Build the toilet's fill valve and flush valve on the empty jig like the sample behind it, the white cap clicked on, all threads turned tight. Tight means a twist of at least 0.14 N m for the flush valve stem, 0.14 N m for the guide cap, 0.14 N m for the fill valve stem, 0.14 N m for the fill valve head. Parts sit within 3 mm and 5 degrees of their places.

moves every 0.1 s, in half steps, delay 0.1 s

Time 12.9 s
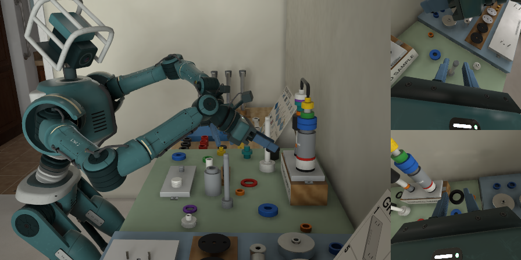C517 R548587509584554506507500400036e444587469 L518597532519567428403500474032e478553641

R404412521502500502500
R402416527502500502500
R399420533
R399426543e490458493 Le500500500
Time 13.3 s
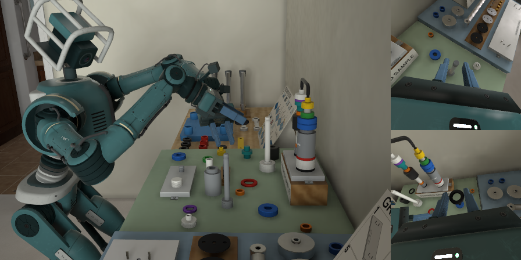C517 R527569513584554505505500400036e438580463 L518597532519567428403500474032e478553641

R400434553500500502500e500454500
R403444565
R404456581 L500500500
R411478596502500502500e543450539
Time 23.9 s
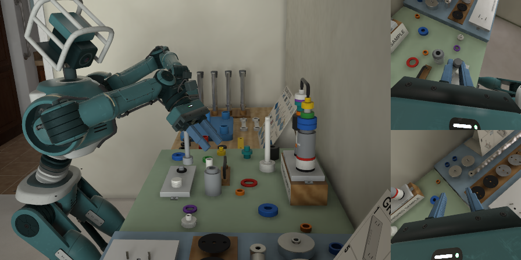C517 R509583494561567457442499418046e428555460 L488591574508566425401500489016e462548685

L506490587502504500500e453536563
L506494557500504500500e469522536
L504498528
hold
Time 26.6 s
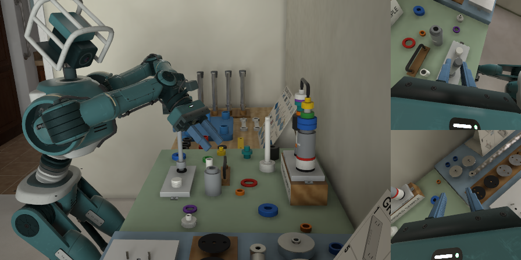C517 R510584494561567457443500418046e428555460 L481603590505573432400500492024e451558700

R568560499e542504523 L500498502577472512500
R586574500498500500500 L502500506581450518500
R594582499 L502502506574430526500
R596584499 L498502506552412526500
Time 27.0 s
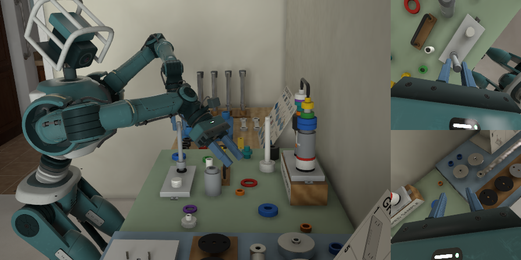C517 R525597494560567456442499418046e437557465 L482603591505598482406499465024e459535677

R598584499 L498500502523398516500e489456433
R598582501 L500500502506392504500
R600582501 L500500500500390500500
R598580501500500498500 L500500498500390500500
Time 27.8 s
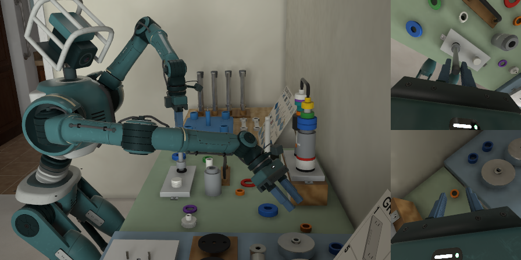C517 R565630495560567457442499419046e463575491 L482603592500600500535500406024e453518655

R512508499 L500498500500390500500e498498498
R502502500 L498500500500390502500e502502502
L500500500500388502500
L500500500500412500500
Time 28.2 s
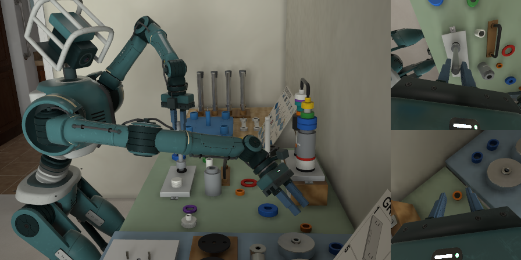C517 R568632495560567457442500418046e465578495 L481603592500600500592500460024e452517654

R500498500500500498500 L500500500500458500500
L500500500500490500476
hold
hold
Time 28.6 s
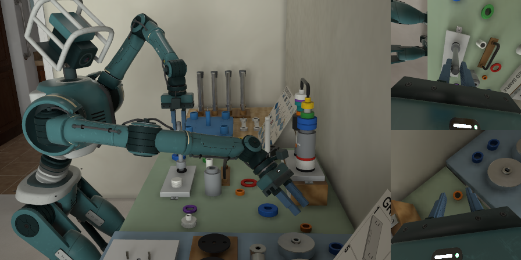C517 R568632495561567457442500418046e465578495 L481603592500600500599500489018e450515652

hold
hold
hold
L500500500500526500500
L502500500500572500500
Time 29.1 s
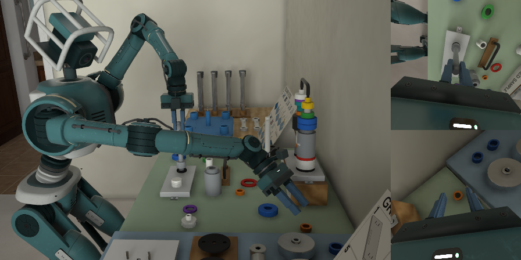C517 R568632495561567457442500418046e465578495 L481603592500600500599500487016e450515652

L502500500500608500500
L502500500500618500500
L500500500500620500500
L500500500498620500500
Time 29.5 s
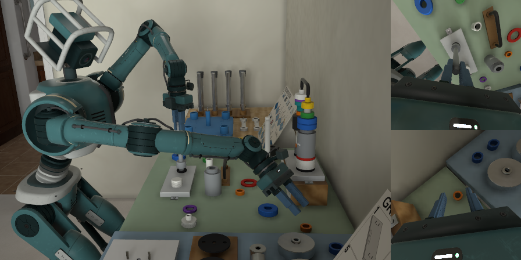C517 R568632495561567457442500418046e465578495 L481603592500600501562501422016e456521657

L500500500498618500500
L500500500500618500500
L500500502500620500500e521534516
L502502502498620500500
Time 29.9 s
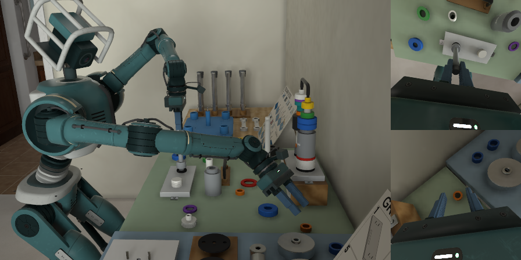C517 R568632495561567457442500418046e465578495 L481603591500600501491501400016e462529662

R500500500 L502502502500618500500
L502502502500618500500e517530511
L502502502500620500500
L502502504500620500500
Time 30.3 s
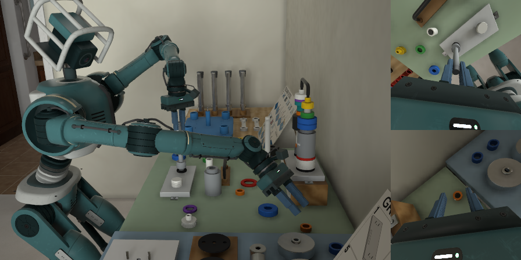C517 R568632495561567457442500418046e465578495 L481603591500600500412500453016e466536664

L502502504500620500500e513528509
L502502504500620500500
L504502504500618500500
L504502504500620500500e510526507
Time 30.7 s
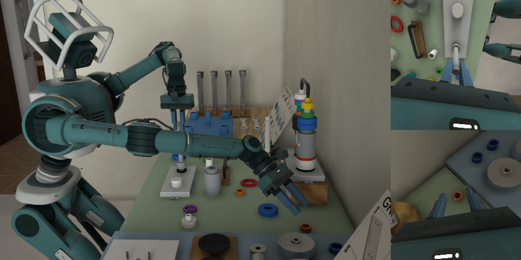C517 R568632495561567457442500418046e465578495 L481603591500600500408500538016e469543666

L504502504500620500500
L504502504500620500500
L504502504500620500500e510524505
L506502504500618500500
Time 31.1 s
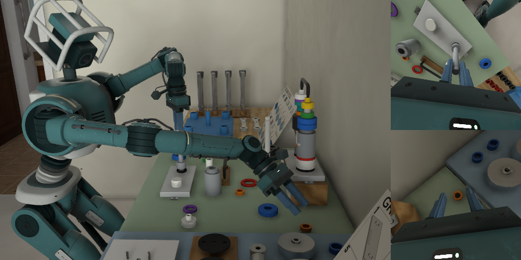C517 R568632495561567457442500418046e465578495 L481603591500600500471500596016e472549667

L506502504500620500500
L506502502500620500500e506522502
L506502502500620500500
L506502502500618500500
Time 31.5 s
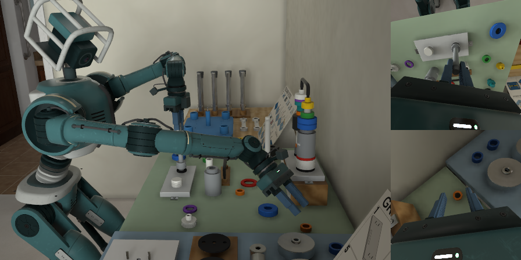C517 R568632495561567457442500418046e465578495 L481603591500600500555500583016e474553667

L504502502500592500500
L504502502500546500500
hold
hold
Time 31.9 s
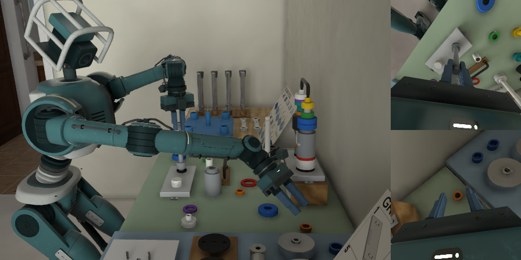C517 R568632495561567457442500418046e465578495 L481603591500600500590500543016e475557667

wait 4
R502502500
hold
hold
hold
L502500500500500500500
hold
hold
hold
L500500500500500500500
hold
hold
hold
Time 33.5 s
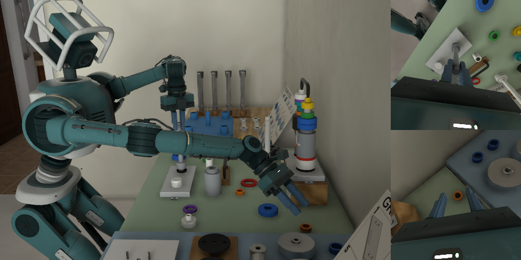C517 R568632495561567457442500418046e465578495 L481603591500600500591500542016e475557667

L500500500500500500500
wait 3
L500500500500500500510
L500500500500500500508
hold
hold
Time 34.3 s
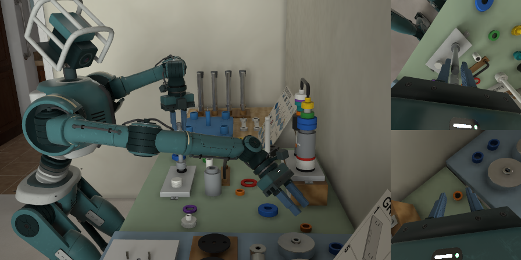C517 R568632495561567457442500418046e465578495 L481603591500600500591500542024e475557667

L498500500500492500500
L500502500500454500500
L504502502500410500500
L504500502500388500500
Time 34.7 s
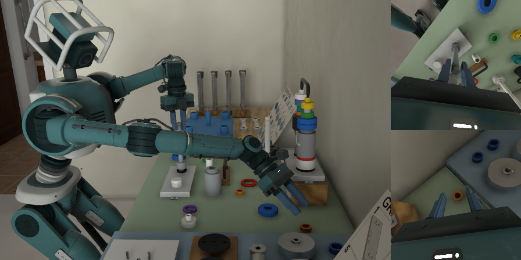C517 R568632495561567457442500418046e465578495 L481603591500600500584500554024e475557667

L500500500500384500500e492476501
L498500498500384500500
L498500498500384500500
L500500500500384500500e492476499
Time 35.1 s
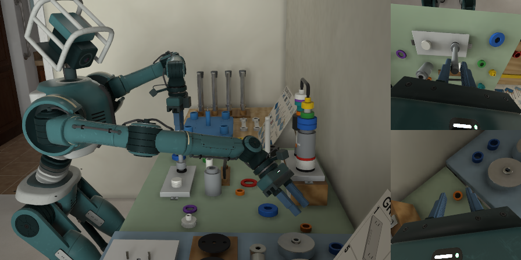C517 R568632495561567457442500418046e465578495 L481604592500600500516500599024e473553667

L500500500500382500500
L500498500498384500500
L500500500498384500500e488474499
L500500500500384500500
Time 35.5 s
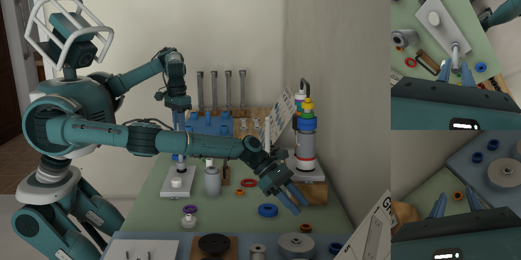C517 R568632495561567457442500418046e465578495 L481604591500600501445500583024e472548667

L500498498500384500500
L500500500500382500500e488472497
L500500500500382500500
L498500500500384500500
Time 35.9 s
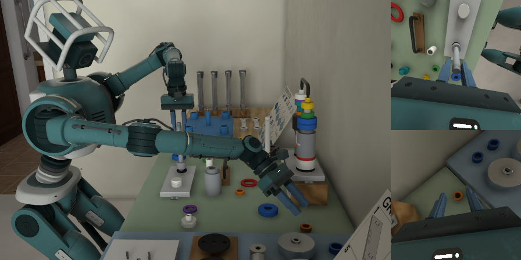C517 R568632495561567457442500418046e465578495 L481604592500600500400500502024e469542666

L500500500498386500500e484472495
L500500500498384500500
L500498500500384500500
L500500500500384502500e481466487
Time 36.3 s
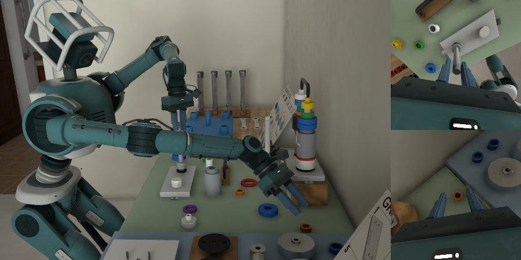C517 R568632495561567457442500418046e465578495 L481603592501600500433500426024e466536665

L500500498500384502500
L500498498500384500500
L500500500500384500500
L500500500500384500500e473464482
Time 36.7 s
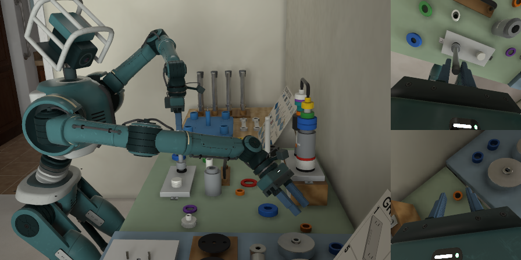C517 R568632495561567457442500418046e465578495 L481603591500600500512500401024e462529662

L498500500500384502500
L498498500500384502500
L500500500500390500500
L500500500502428500500
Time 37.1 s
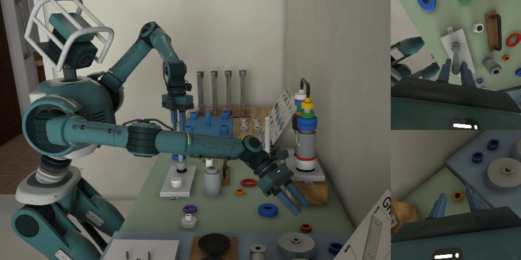C517 R568632495561567457442500418046e465578495 L481603591500600500583500444024e456522658

L500500500502470500476
hold
hold
hold
